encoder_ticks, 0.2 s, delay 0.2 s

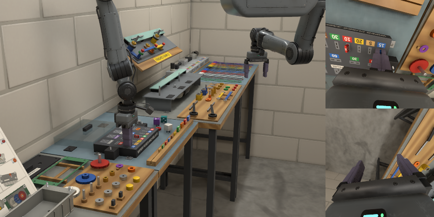R joints 13 0 -4 88 3 -101 2, 504 -218 176, 0 0 -100, 0 100 0, 94. L joints 1 86 -96 101 5 -15 148, 14 519 50, 0 0 -100, -86 51 0, 4. Torso joints 678. Base. Camera -1393 677 610, 94 -20 -29, -21 -98 0
2191,2043,1999,3054,2078,899,2067,94,2062,3025,955,3195,2104,1878,3736,4,678,0,0,2048

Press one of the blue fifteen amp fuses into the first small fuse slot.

2191,2043,1999,3053,2078,901,2067,94,2062,3027,955,3198,2104,1877,3735,17,679,0,0,2048
